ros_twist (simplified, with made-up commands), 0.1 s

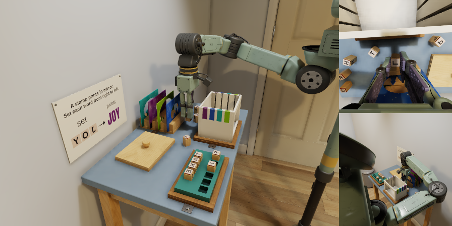R 552 365 71, -1 0 -100, -23 97 0, 19. Base. Camera 118 951 420, 60 -67 -44, -75 -66 -3

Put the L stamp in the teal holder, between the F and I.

twist: {linear: {x: -0.048, y: 0.044, z: 0.235}, angular: {x: 0.00, y: -0.01, z: -1.05}}
gripper: {position: 0.015}
cmd_vel: {linear: {x: 0.000, y: 0.000}, angular: {z: 0.00}}
